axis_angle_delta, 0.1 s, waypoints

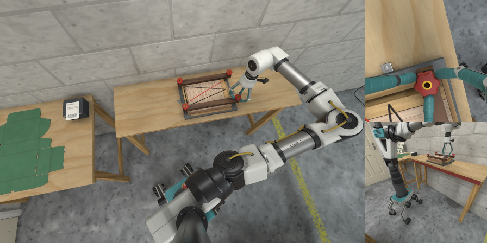R 319 -574 922, 0 0 -100, -34 94 0, 34, tips 0 -23 198, 24 8 199, -17 14 199. Base. Head -34 69. Camera 97 -43 1788, 30 -20 -93, -56 -83 0

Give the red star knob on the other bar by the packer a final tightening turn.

position: -0.2 0.0 0.0; rotation: -0.14 0.16 -0.98 0.5; gripper: 4.9; thumb: 0.0 -1.0 0.1; index: 0.6 0.6 0.0; middle: -1.1 0.4 0.0
base: 0.0 0.0 0.0
head: 0.3 0.0
